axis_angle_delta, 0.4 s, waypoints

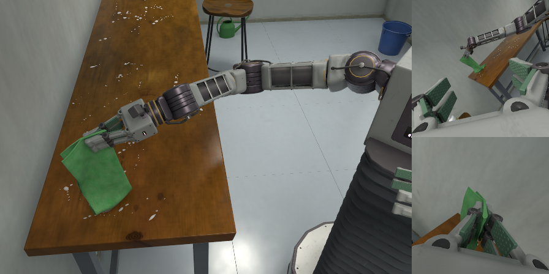R 746 -641 255, 85 -47 -25, -41 -88 25, 5. L 416 -31 243, 25 -97 -7, -91 -21 -36, 112. Camera 1063 -24 854, -57 -47 -68, -64 77 0

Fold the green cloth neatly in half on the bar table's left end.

right position: 1.5 3.2 -3.6; rotation: -0.89 0.44 0.12 4.1; gripper: 0.7
left position: 0.0 0.0 0.0; rotation: -0.70 -0.71 -0.08 0.1
